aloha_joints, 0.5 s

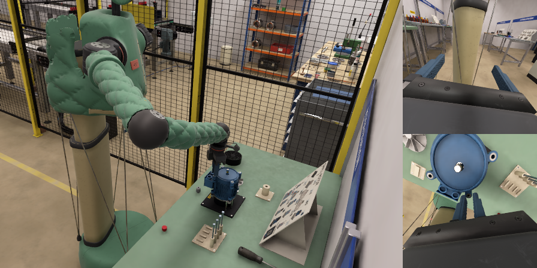R joints 83 55 -112 120 -109 68 -133, 599 -243 196, 0 0 -100, 40 -92 0, 15. L joints -53 50 -14 98 122 -89 29, -27 354 -4, -38 -92 4, -92 37 -10, 110. Torso joints 911. Base. Camera 657 -1449 1036, -10 88 -47, 99 15 7
[-0.919, 0.872, -0.244, 1.717, 2.128, -1.547, 0.504, 1.00, 1.443, 0.954, -1.960, 2.101, -1.906, 1.190, -2.327, 0.14, 0.911, 0.000, 0.000, 0.000]

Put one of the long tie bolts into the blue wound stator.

[-0.919, 0.872, -0.243, 1.718, 2.129, -1.547, 0.505, 1.00, 1.439, 1.040, -1.914, 2.072, -1.864, 1.209, -1.827, 0.18, 0.910, 0.000, 0.000, 0.000]
